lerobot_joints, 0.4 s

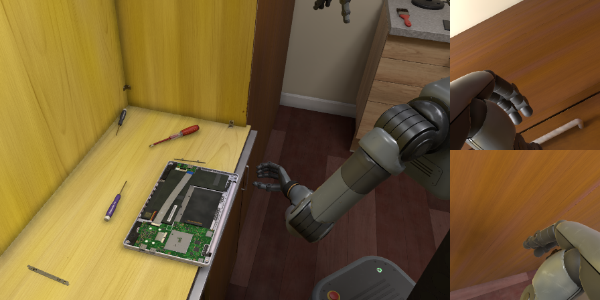R joints 106 44 -55 84 -105 100 -120, 532 32 1159, 0 0 -100, 100 0 0, 96, tips 17 -13 122, 29 106 124, 6 107 125, -18 107 121. L joints 7 37 -60 72 -82 -51 56, 526 231 572, 73 64 -24, -66 75 -1, 36, tips 17 -21 124, 26 -73 125, 6 -73 124, -15 -73 121. Torso joints 542. Camera -317 909 1582, 66 -41 -63, -50 -87 4
{"right_j1.pos": 105.6, "right_j2.pos": 43.9, "right_j3.pos": -55.5, "right_j4.pos": 83.8, "right_j5.pos": -104.6, "right_j6.pos": 99.8, "right_j7.pos": -120.4, "right_grip.pos": 100, "right_thumb_x.pos": 16.8, "right_thumb_y.pos": -12.7, "right_thumb_z.pos": 121.9, "right_index_x.pos": 29.1, "right_index_y.pos": 105.9, "right_index_z.pos": 123.5, "right_middle_x.pos": 5.6, "right_middle_y.pos": 107.0, "right_middle_z.pos": 124.6, "right_ring_x.pos": -18.0, "right_ring_y.pos": 106.8, "right_ring_z.pos": 121.1, "left_j1.pos": 7.2, "left_j2.pos": 37.2, "left_j3.pos": -59.7, "left_j4.pos": 72.1, "left_j5.pos": -81.9, "left_j6.pos": -50.7, "left_j7.pos": 56.3, "left_grip.pos": 37, "left_thumb_x.pos": 16.5, "left_thumb_y.pos": -20.7, "left_thumb_z.pos": 124.0, "left_index_x.pos": 25.9, "left_index_y.pos": -73.1, "left_index_z.pos": 124.7, "left_middle_x.pos": 5.6, "left_middle_y.pos": -72.8, "left_middle_z.pos": 124.3, "left_ring_x.pos": -14.9, "left_ring_y.pos": -73.4, "left_ring_z.pos": 121.1, "t1.pos": 542.4}

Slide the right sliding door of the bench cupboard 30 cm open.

{"right_j1.pos": 105.6, "right_j2.pos": 43.9, "right_j3.pos": -55.5, "right_j4.pos": 83.8, "right_j5.pos": -104.6, "right_j6.pos": 99.8, "right_j7.pos": -120.4, "right_grip.pos": 100, "right_thumb_x.pos": 16.8, "right_thumb_y.pos": -12.7, "right_thumb_z.pos": 121.9, "right_index_x.pos": 29.1, "right_index_y.pos": 105.9, "right_index_z.pos": 123.5, "right_middle_x.pos": 5.6, "right_middle_y.pos": 107.0, "right_middle_z.pos": 124.6, "right_ring_x.pos": -18.0, "right_ring_y.pos": 106.8, "right_ring_z.pos": 121.1, "left_j1.pos": 8.4, "left_j2.pos": 37.8, "left_j3.pos": -59.4, "left_j4.pos": 70.7, "left_j5.pos": -81.9, "left_j6.pos": -49.3, "left_j7.pos": 57.8, "left_grip.pos": 31, "left_thumb_x.pos": 16.5, "left_thumb_y.pos": -25.8, "left_thumb_z.pos": 124.0, "left_index_x.pos": 25.9, "left_index_y.pos": -69.1, "left_index_z.pos": 124.7, "left_middle_x.pos": 5.6, "left_middle_y.pos": -69.8, "left_middle_z.pos": 124.3, "left_ring_x.pos": -14.9, "left_ring_y.pos": -69.4, "left_ring_z.pos": 121.1, "t1.pos": 542.4}
